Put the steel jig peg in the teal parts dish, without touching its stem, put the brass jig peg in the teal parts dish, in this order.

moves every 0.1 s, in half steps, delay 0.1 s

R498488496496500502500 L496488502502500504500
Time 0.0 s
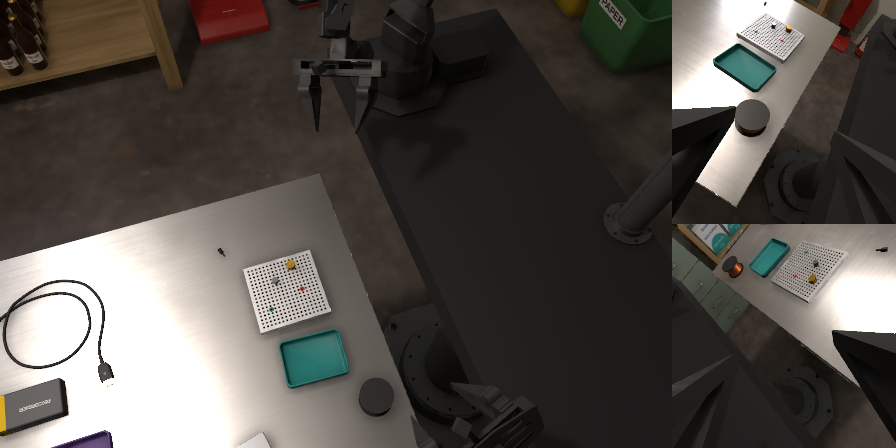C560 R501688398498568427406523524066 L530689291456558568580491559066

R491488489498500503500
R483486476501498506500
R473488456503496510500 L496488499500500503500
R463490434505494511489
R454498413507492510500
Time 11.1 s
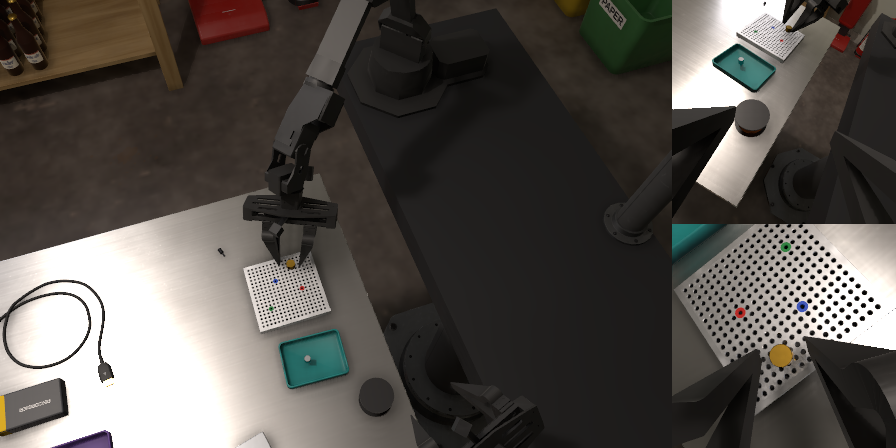C560 R481724356495589454400498507032 L530689291456558568580492559066

hold
R503492492496498502500
R502492494496498502481
hold
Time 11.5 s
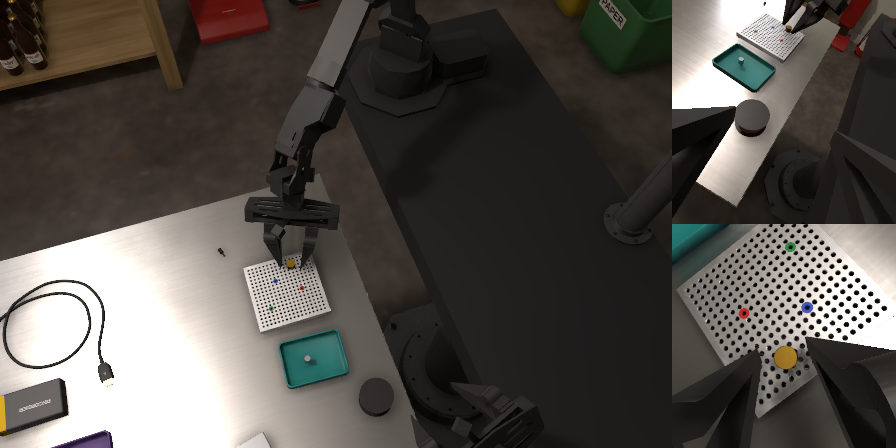C560 R481724356495588453400498507027 L530689291456558568580492559066

hold
R502492494499498502497
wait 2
R502488494
R500474490496500502500
R498458489493500503500
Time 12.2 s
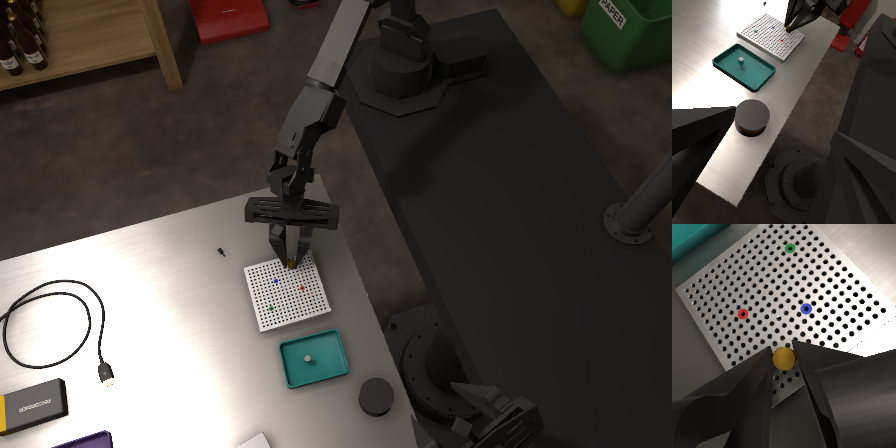C560 R481724356495588453400497506014 L530689291456558568580492559066

R497446488
R497436488
R495424487
R492418487
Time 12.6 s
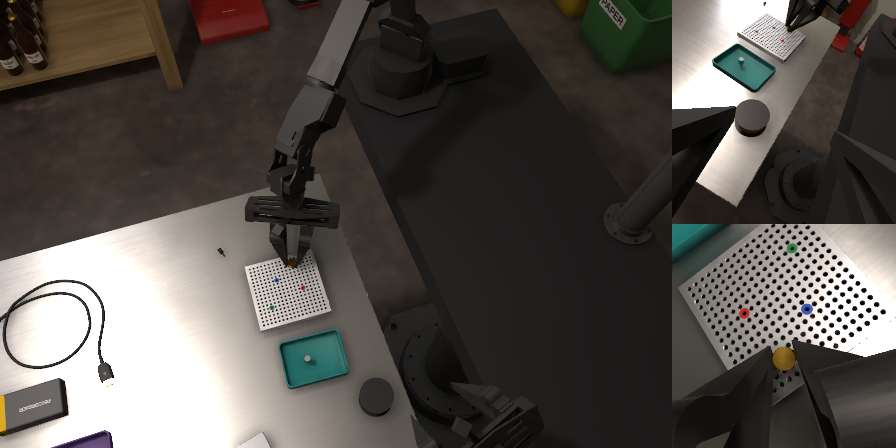C560 R482723356496589454400498506014 L530689291456558568580492559066

R492428487
R491440489491502506500
hold
hold
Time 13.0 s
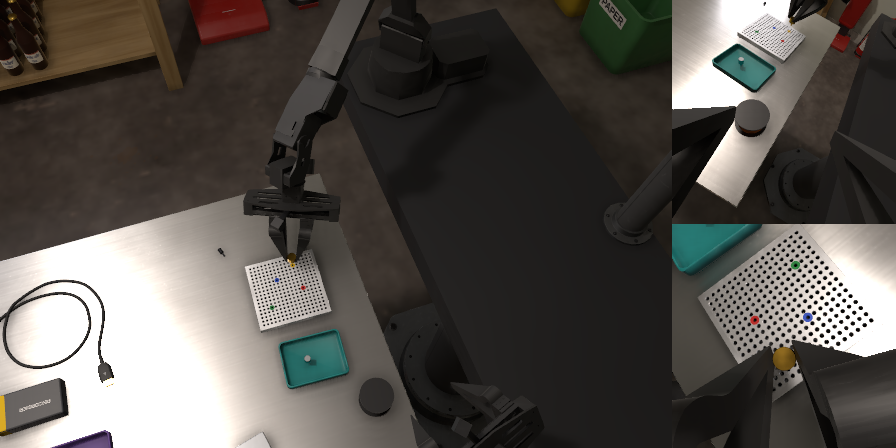C560 R482718356496589454400498506014 L530689291456558568580492559066

R500466480492496504500
R507472470495492504500
R516466450495490504500
R528464429494488501500
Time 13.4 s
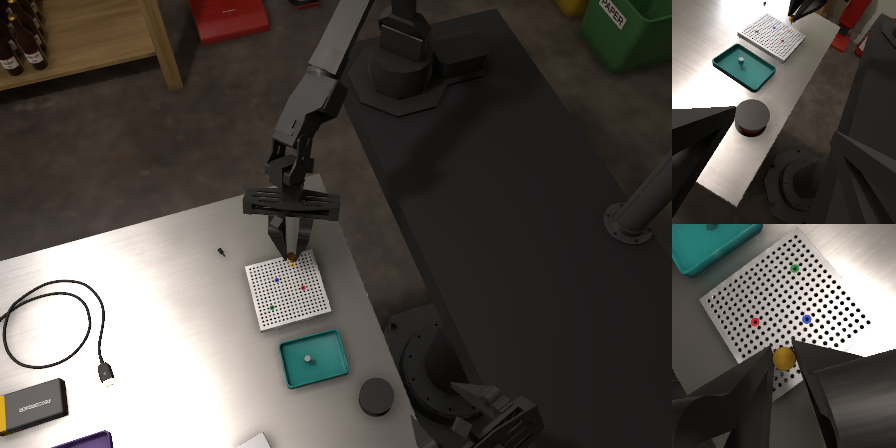C560 R482717355496589454400498505014 L530689291456558568580492559066

R540464406494488501500
R547464386493488500500
R549468373493486503500
R553472368492486501500
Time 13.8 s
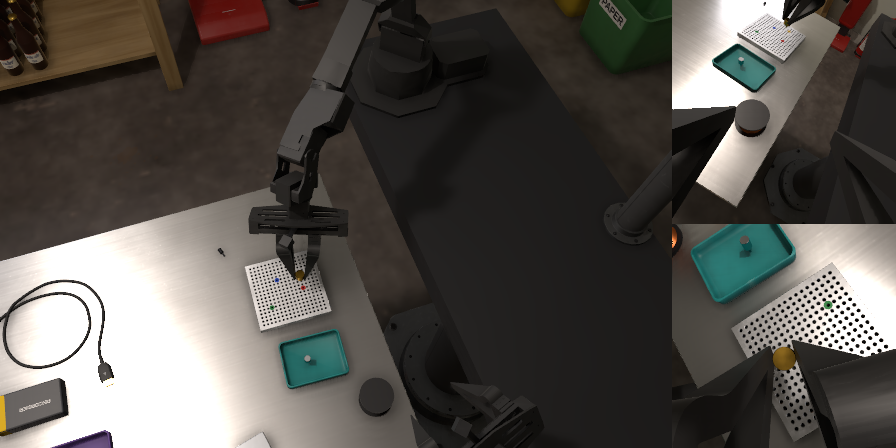C560 R487714342499588453400499499014 L530689291456558568580492559066

R550478371492486501500
R546488383492488501500
R537498406490488503500
R526506433490490503500
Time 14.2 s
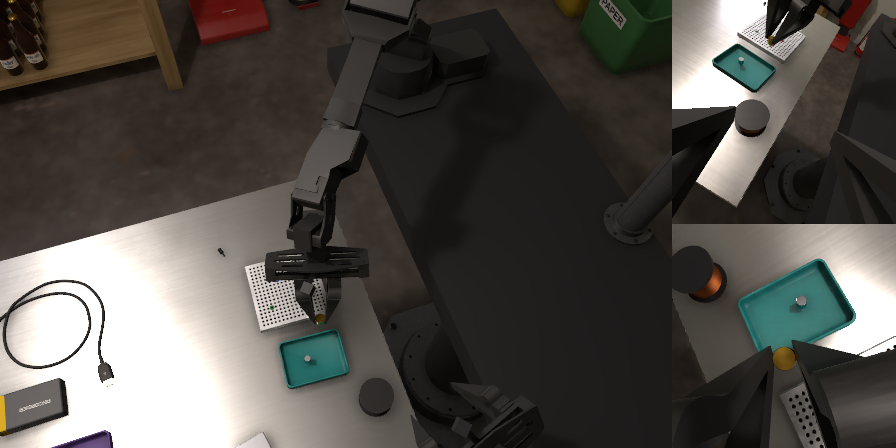C560 R495715324503588452400499491014 L530689291456558568580492559066

R511512461492492501500
R498512482494494501500
R494502491
hold
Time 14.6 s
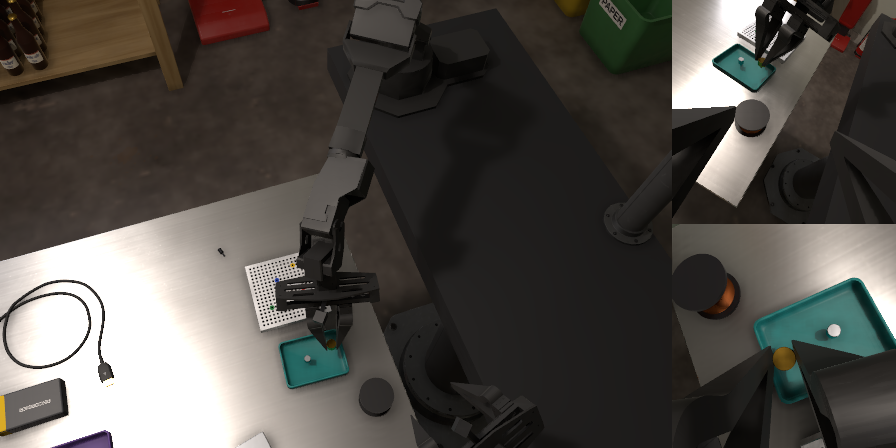C560 R498721319505587452401498487014 L530689291456558568580492559066

hold
hold
R487486491494500501500
R483490486493500503500
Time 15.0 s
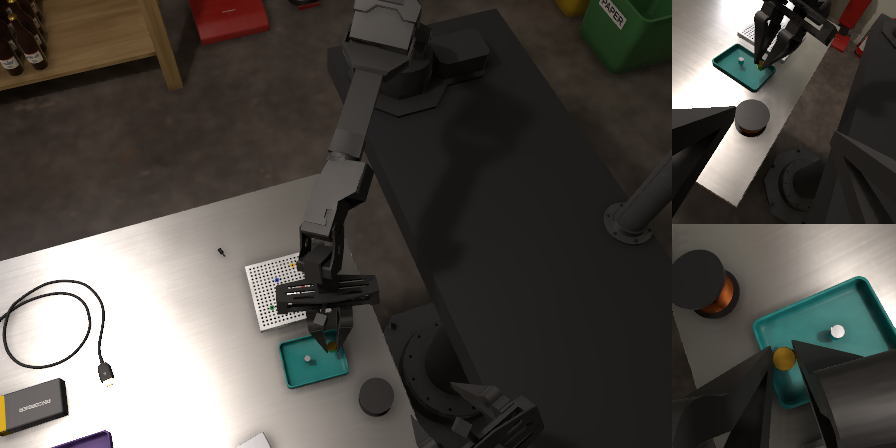C560 R498721319506587451401499486014 L530689291456558568580492559066

R478494482
R477490481
R480486483
R483482486493500503514
